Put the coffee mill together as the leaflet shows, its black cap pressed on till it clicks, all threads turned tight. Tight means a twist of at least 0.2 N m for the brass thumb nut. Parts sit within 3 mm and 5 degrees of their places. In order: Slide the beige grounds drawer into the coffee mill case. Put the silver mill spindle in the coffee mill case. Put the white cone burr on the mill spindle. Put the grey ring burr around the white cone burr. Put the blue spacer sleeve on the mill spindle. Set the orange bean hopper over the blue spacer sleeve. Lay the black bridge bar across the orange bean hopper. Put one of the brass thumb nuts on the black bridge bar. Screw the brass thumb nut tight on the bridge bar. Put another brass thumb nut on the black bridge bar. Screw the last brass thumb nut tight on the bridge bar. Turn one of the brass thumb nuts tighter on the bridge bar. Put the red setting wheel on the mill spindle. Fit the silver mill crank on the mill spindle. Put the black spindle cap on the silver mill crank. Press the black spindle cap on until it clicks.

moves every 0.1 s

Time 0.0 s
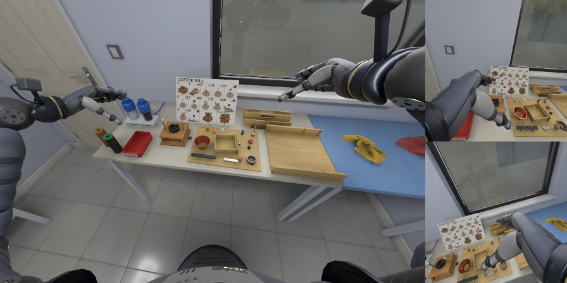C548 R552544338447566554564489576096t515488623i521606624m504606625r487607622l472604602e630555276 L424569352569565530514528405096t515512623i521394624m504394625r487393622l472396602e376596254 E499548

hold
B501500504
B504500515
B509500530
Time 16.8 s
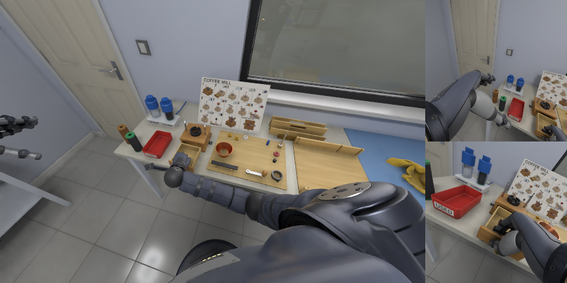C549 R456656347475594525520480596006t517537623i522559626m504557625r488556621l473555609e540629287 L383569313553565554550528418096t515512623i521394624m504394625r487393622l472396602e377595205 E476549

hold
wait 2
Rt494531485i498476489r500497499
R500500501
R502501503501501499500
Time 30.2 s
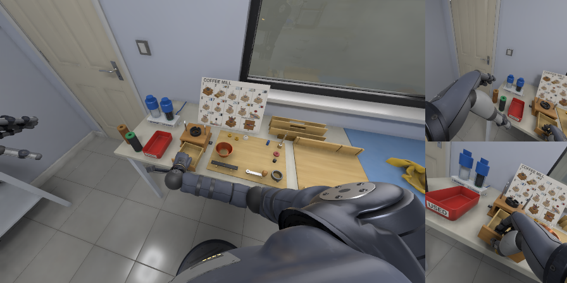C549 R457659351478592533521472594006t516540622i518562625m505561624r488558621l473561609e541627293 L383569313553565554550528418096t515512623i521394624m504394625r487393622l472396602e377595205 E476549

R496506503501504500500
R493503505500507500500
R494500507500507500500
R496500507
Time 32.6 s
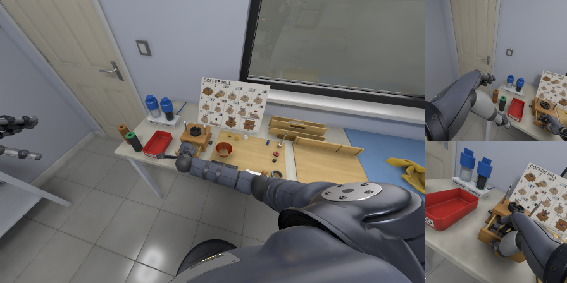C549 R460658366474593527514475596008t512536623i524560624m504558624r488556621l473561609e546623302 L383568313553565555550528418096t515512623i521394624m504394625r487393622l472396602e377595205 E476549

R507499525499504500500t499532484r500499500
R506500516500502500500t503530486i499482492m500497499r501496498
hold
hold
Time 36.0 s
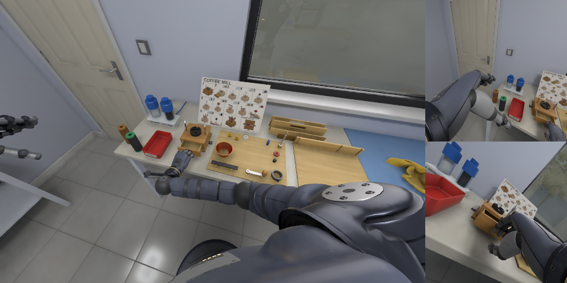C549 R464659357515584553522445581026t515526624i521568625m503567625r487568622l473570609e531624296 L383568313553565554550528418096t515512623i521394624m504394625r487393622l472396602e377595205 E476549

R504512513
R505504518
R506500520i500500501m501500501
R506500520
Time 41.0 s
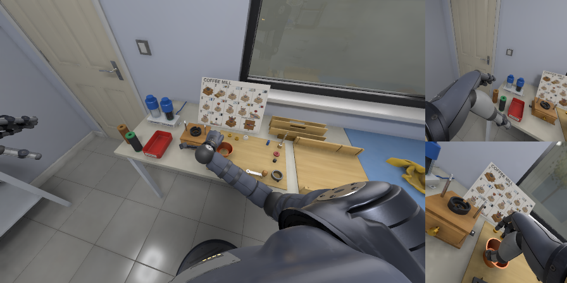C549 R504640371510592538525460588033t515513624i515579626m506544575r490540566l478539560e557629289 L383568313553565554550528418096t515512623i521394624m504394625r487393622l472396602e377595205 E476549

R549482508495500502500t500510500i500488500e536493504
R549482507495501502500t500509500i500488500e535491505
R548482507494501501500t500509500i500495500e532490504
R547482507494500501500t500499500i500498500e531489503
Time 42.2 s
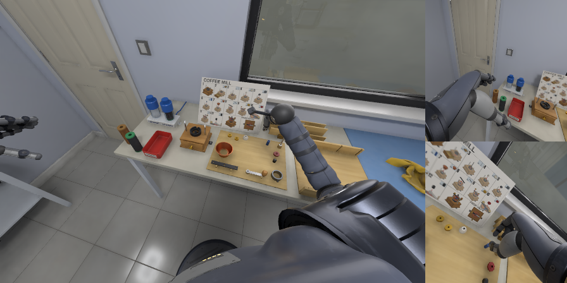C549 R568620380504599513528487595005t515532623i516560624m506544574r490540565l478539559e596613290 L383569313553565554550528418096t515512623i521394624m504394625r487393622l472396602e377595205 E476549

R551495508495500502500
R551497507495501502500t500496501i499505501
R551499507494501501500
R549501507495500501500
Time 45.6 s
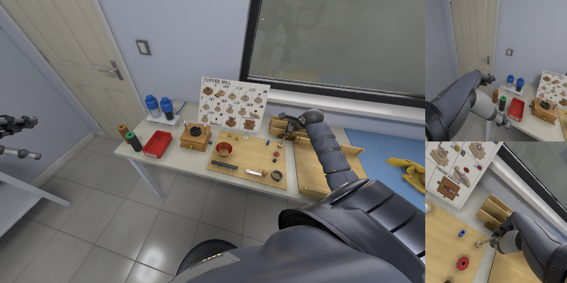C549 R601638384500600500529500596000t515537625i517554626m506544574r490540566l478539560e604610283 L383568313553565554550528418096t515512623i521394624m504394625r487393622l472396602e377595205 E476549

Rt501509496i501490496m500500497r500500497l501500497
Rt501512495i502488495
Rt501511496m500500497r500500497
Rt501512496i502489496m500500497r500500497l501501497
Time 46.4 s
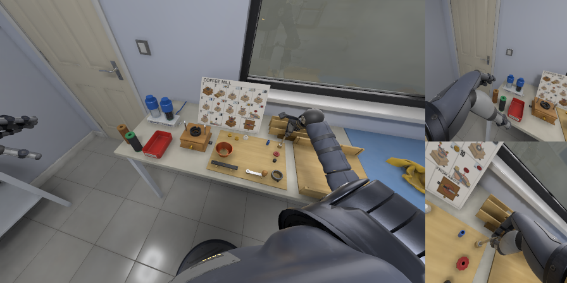C549 R601637384500600500529500596000t515538624i517553626m506544568r490540560l479540554e604609283 L383568313553565554550528418096t515512623i521394624m504394625r487393622l472396602e377595205 E476549

R499483500m500500497r500501497l500500498
R497482500500499500500
R492480501500497500500t502511497m500500497l500501498
R484479502500495500500
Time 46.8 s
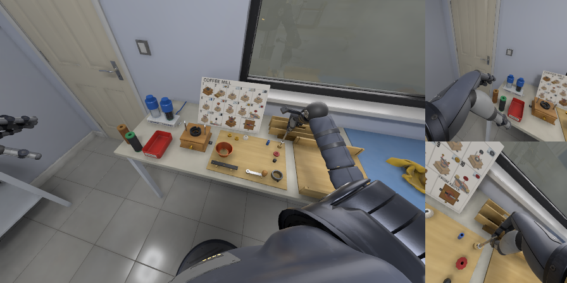C549 R599629384500600501527500596000t515538624i517553626m506544565r490541557l479540552e606607286 L383568313553565554550528418096t515512623i521394624m504394625r487393622l472396602e377595205 E476549

R470479504500490500500m500501498r499501499
R458479505500486500500
R453479506501485501500
R453479506501485501500r500502499l500501500
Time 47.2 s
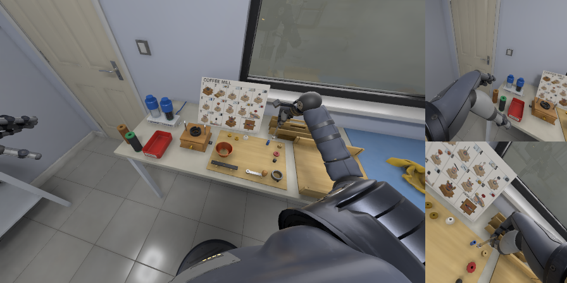C549 R583620386500600501509499600000t515538624i517554626m506545563r490542556l478541551e605604292 L383568313553565554550528418096t515512623i521394624m504394625r487393622l472396602e377595205 E476549

R453479506501485501500
R453480506501485501500
R453480506500485501500
R453480506500485501500
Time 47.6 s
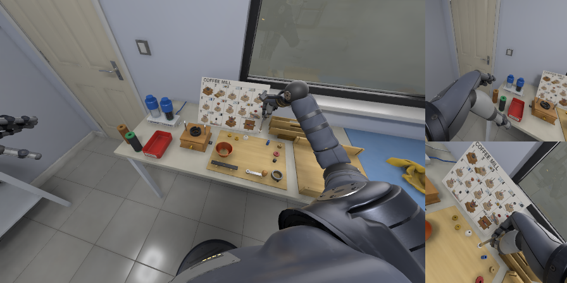C549 R562611389499600502486498599000t515538624i517554626m506545563r490543556l478542551e600601303 L383568313553565554550528418096t515512623i521394624m504394625r487393622l472396602e377595205 E476549

R453480505501485501500
R453479505501485501500
R453479506501485501500
R453480506501485501500
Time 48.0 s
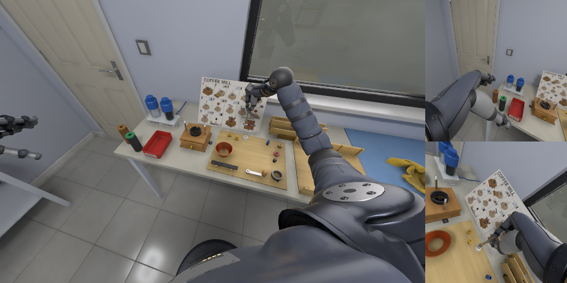C549 R541602392498600502464497593000t515538624i517554626m506545563r490543556l478542551e590598314 L383568313553565554550528418096t515512623i521394624m504394625r487393622l472396602e377595205 E476549

R453480506501485501500
R453479506501485501500
R453479506501485500500
R453480505500485500500
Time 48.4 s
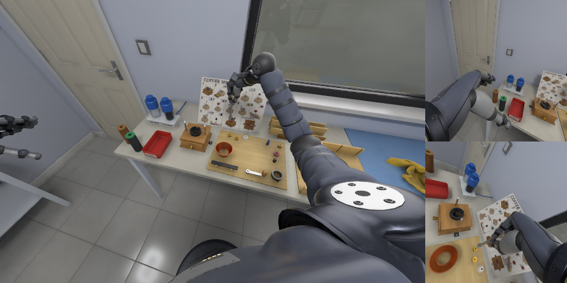C549 R523594394497600503446496584000t515538624i517554626m506545563r490543556l478542551e577593325 L383568313553565554550528418096t515512623i521394624m504394625r487393622l472396602e377595205 E476549

R453481505500485501500
R453483506501484501500t503511496
R454490506501483501500
R456499506501483501500
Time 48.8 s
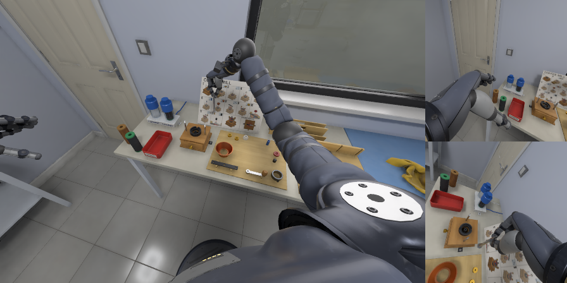C549 R500586397496600502425496566000t515538624i517554626m506545563r490543556l478542551e562586333 L383568313553565554550528418096t515512623i521394624m504394625r487393622l472396602e377595205 E476549

R459512505501482501500
R462524505502482501500
R468535504501484501500
R475543503501485501500
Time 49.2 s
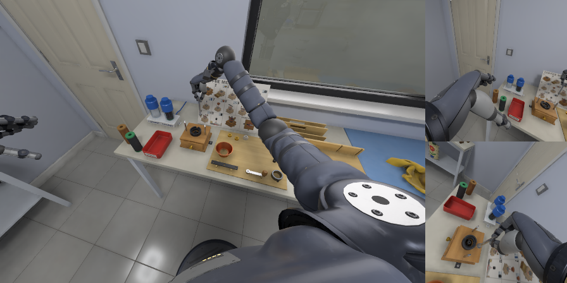C549 R483596399495600502411494544000t516538624i517554626m506545563r490543556l478542551e550586334 L383568313553565554550528418096t515512623i521394624m504394625r487393622l472396602e377595205 E476549

R480546503501485501500
R483543502501487501500
R489532501501492501500
R495522500
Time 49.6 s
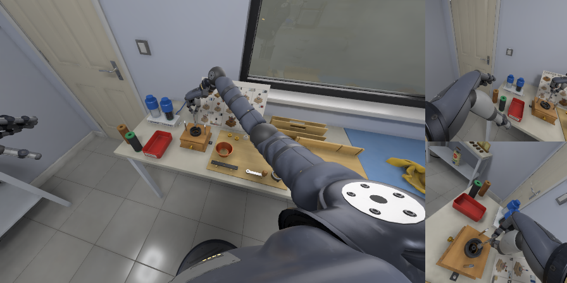C549 R475614400493600502404493527000t516538624i517554626m506545563r490543556l478542551e544589332 L383568313553565554550528418096t515512623i521394624m504394625r487393622l472396602e377595205 E476549

R499515500
R501512500
R501508500
R500505500
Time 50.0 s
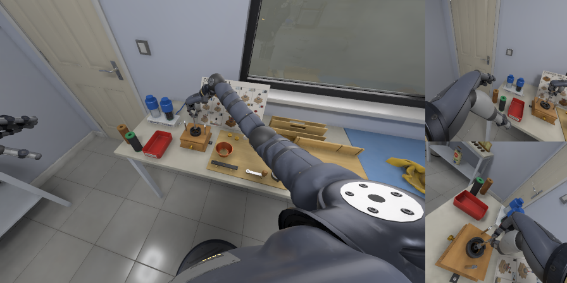C549 R475620400493600502404493527000t516538624i517554626m506545563r490543556l478542551e544591331 L383568313553565554550528418096t515512623i521394624m504394625r487393622l472396602e377595205 E476549

hold
hold
hold
R500501499
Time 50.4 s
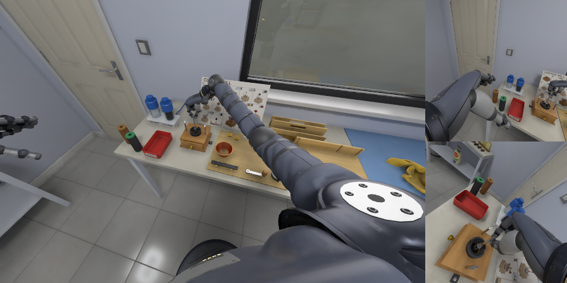C549 R475620400493600502404493527000t516538624i517554626m506545563r490543556l478542551e544591331 L383568313553565554550528418096t515512623i521394624m504394625r487393622l472396602e377595205 E476549

R500503498
R500503498
R500501499
R500501500
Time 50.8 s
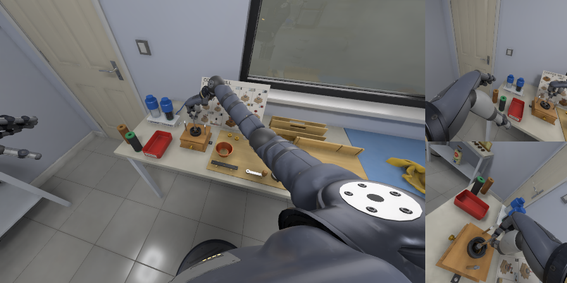C549 R475621399493600502404493527000t516538624i517554626m506545563r490543556l478542551e544592331 L383568313553565554550528418096t515512623i521394624m504394625r487393622l472396602e377595205 E476549

R500503500
R500504500
R500504500
hold
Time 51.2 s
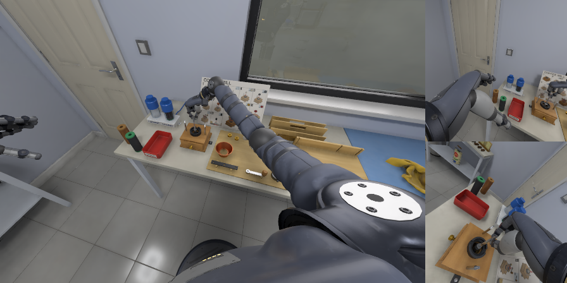C549 R475622400493600502404492527000t516539624i517554626m506545563r490543556l478542551e544592331 L383568313553565554550528418096t515512623i521394624m504394625r487393622l472396602e377595205 E476549

R500504500
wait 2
R501500500
R501497500
R500497500
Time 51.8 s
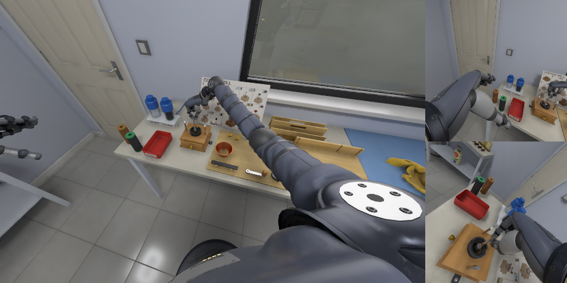C549 R475621400493600502404493527000t516539624i517554626m506545563r490543556l478542551e544592331 L383568313553565554550528418096t515512623i521394624m504394625r487393622l472396602e377595205 E476549

R500497500
hold
hold
hold
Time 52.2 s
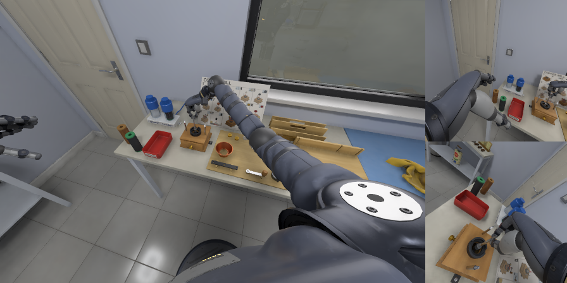C549 R475621400493600502404493527000t516539624i517554626m506545563r490543556l478542551e544592331 L383568313553565554550528418096t515512623i521394624m504394625r487393622l472396602e377595205 E476549

hold
hold
R500498501
hold
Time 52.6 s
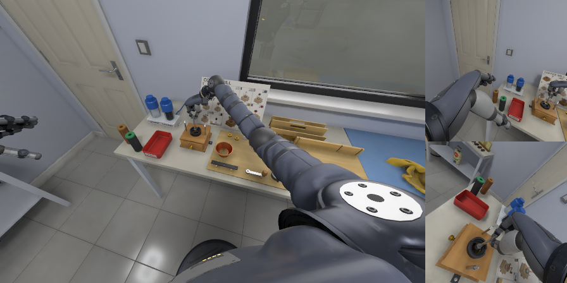C549 R475621400493600502404493527000t516539624i517554626m506545563r490543556l478542551e544592331 L383568313553565554550528418096t515512623i521394624m504394625r487393622l472396602e377595205 E476549

R500500500t501511497
R500503500
R500504500
R500503499
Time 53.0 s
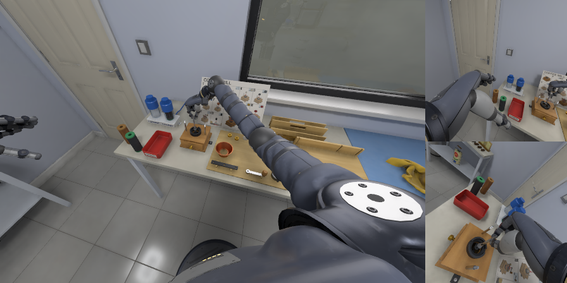C549 R475621400493600502404493527000t515538624i517554626m506545563r490543556l478542551e544592331 L383568313553565554550528418096t515512623i521394624m504394625r487393622l472396602e377595205 E476549

R500503499
hold
hold
hold
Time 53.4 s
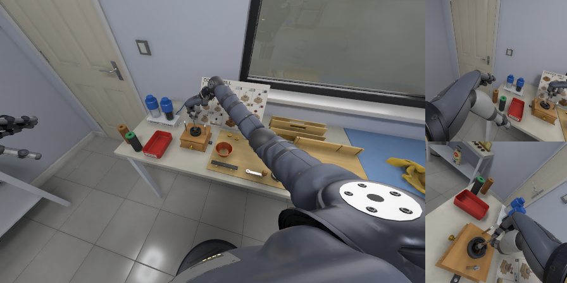C549 R475622400493600502404493527000t515539624i517554626m506545563r490543556l478542551e544592331 L383568313553565554550528418096t515512623i521394624m504394625r487393622l472396602e377595205 E476549

R500499501
R500497501
R500497500
hold
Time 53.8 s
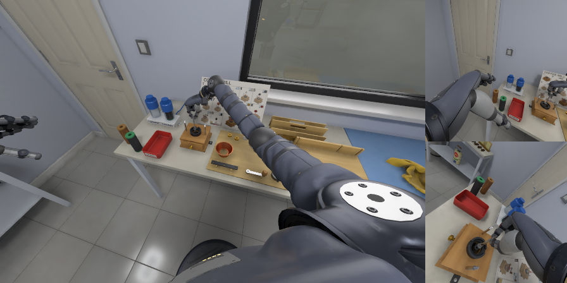C549 R475621400493600502404493527000t515538624i517554626m506545563r490543556l478542551e544592331 L383568313553565554550528418096t515512623i521394624m504394625r487393622l472396602e377595205 E476549

hold
hold
R501499500
hold
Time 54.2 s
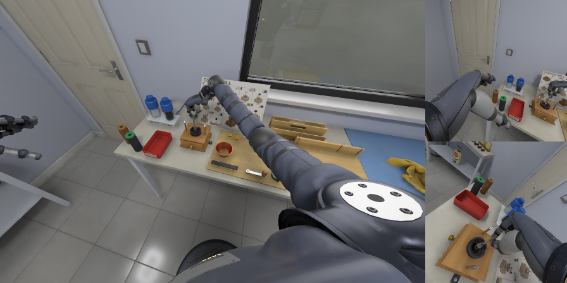C549 R475621400493600502404493527000t515538624i517554626m506545563r490543556l478542551e544592331 L383568313553565554550528418096t515512623i521394624m504394625r487393622l472396602e377595205 E476549

R501499500
R501500500
R500502500
R500503500
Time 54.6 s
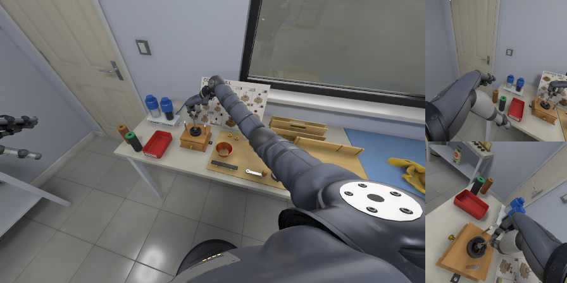C549 R475621400493600502404493527000t515538624i517554626m506545563r490543556l478542551e544592331 L383568313553565554550528418096t515512623i521394624m504394625r487393622l472396602e377595205 E476549

R500504500
R500504500
hold
hold
hold
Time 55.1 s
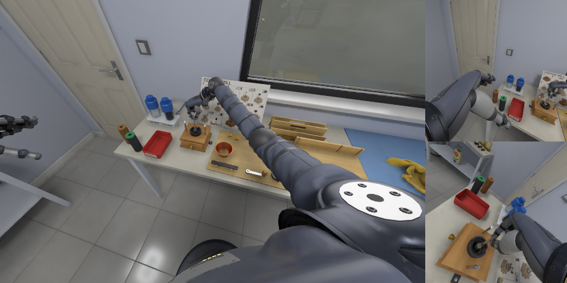C549 R475623400493600502404493527000t515538624i517554626m506545563r490543556l478542551e544592330 L383568313553565554550528418096t515512623i521394624m504394625r487393622l472396602e377595205 E476549

R500502500
R500505500
R500507500
R500507500
